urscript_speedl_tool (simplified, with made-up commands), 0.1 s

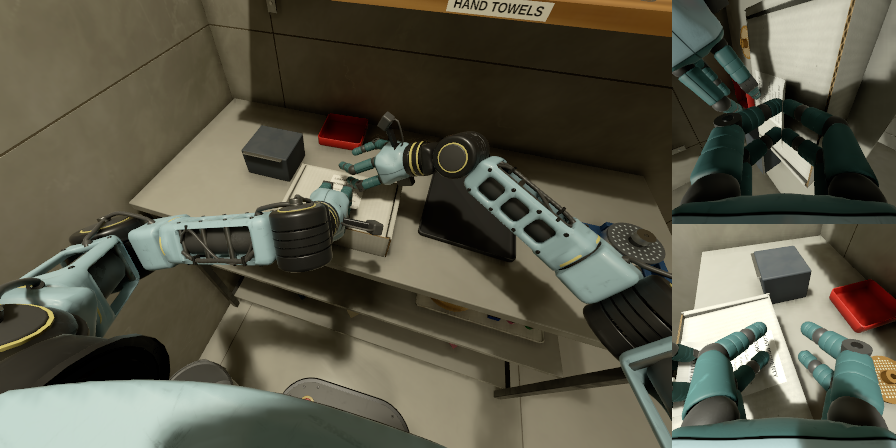R 40 398 441, -71 53 47, 56 0 83, 34, tips 19 -25 131, 19 25 131, -19 24 131, -19 -25 131. L 3 406 337, 20 64 74, -17 77 -62, 0, tips 18 4 129, 19 -8 129, -19 -8 130, -19 3 128. Base. Head 16 54. Camera 504, 0 81 59, 100 0 0

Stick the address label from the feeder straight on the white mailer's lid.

right: speedl(in_tool([-0.027, -0.004, 0.020, 0.00, 0.00, 0.00]), a=5)
right: rq_move(178)
right: set_thumb([0.000, 0.000, 0.000])
right: set_index([0.000, 0.000, 0.000])
right: set_middle([0.000, 0.000, 0.000])
right: set_ring([0.000, 0.000, 0.000])
left: speedl(in_tool([0.000, 0.000, 0.000, 0.00, 0.00, 0.00]), a=5)
left: rq_move(255)
left: set_thumb([0.000, 0.000, 0.000])
left: set_index([0.000, 0.000, 0.000])
left: set_middle([0.000, 0.000, 0.000])
left: set_ring([0.000, 0.000, 0.000])
set_base([0.000, 0.000, 0.00])
set_head([0.00, 0.00])
